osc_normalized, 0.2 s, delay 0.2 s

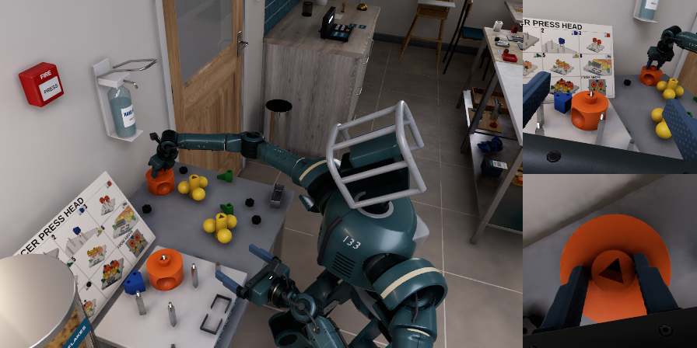R 499 -705 86, 23 -36 -90, -81 -59 3, 46. L 400 -3 301, 48 -87 -7, -87 -48 -7, 110. Base. Camera 600 594 1078, -30 -72 -62, -93 36 4

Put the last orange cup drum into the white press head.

[-0.002, -0.002, 0.011, 0.000, 0.000, 0.000, 0.98, 0.000, 0.000, 0.000, 0.000, 0.000, 0.000, -1.00, 0.000, 0.000, 0.000]
